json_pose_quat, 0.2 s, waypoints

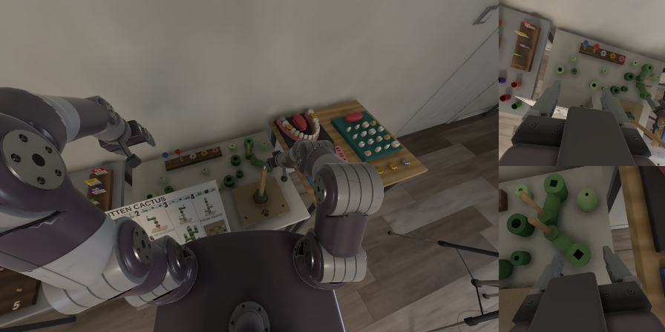R 562 -166 83, 54 18 -82, 31 -95 0, 78. L 411 319 436, 40 15 -90, 35 -94 -1, 78. Base. Head -4 57. Camera 12 -5 892, 55 -4 -84, -7 -100 0
{"right": {"position": [0.562, -0.166, 0.083], "rotation": [0.047, -0.943, -0.151, -0.294], "gripper": 0.078}, "left": {"position": [0.411, 0.319, 0.436], "rotation": [0.041, -0.960, -0.172, -0.216], "gripper": 0.078}, "base": [0.000, 0.000, 0.000], "head": [-0.074, 0.990]}

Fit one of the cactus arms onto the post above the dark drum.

{"right": {"position": [0.563, -0.165, 0.081], "rotation": [0.073, -0.920, -0.219, -0.316]}}
